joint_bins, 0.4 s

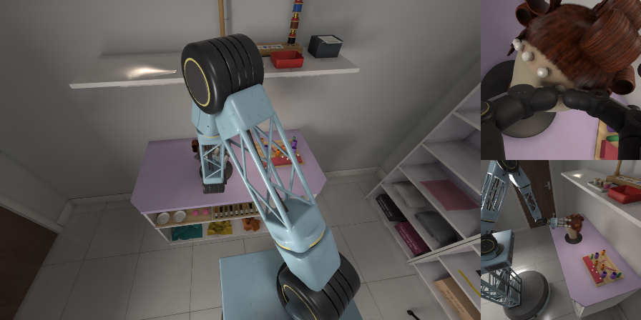R joints -30 38 2 135 33 -59 45, 688 239 225, 90 2 -43, 29 -77 57, 4, tips 0 -16 158, 30 94 176, 0 12 159, -30 94 176. Torso joints 549. Base. Camera 19 192 938, 66 -10 -74, -15 -99 0

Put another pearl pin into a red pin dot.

152 110 111 148 53 145 105 20 128 126 128 128 144 119 128 131 129 128 144 119 128 128 128 128
